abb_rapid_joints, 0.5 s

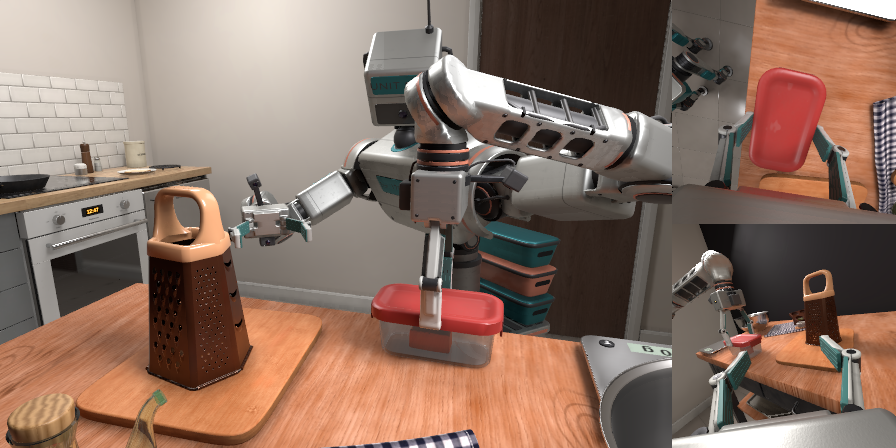R joints 91 7 -62 92 -106 27 -26, 647 247 107, 17 98 0, 98 -17 0, 115. L joints 15 104 32 101 -120 132 106, 512 555 74, -1 -2 -100, 71 70 -2, 97. Torso joints 105. Camera 863 1011 315, -40 -89 -23, -91 41 -2
T_ROB_R: MoveAbsJ [90.8,6.7,-61.8,91.8,-106.1,27.4,-25.8], vmax, fine, tool0;
T_ROB_R: g_MoveTo 114.6;
T_ROB_L: MoveAbsJ [15.0,103.5,32.3,101.4,-119.8,131.8,105.9], vmax, fine, tool0;
T_ROB_L: g_MoveTo 96.6;
Set_torso [105.1];

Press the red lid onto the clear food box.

T_ROB_R: MoveAbsJ [90.8,6.7,-61.8,91.8,-106.3,27.4,-25.6], vmax, fine, tool0;
T_ROB_L: MoveAbsJ [15.6,102.9,32.2,102.8,-120.8,131.5,106.8], vmax, fine, tool0;
T_ROB_L: g_MoveTo 87.3;
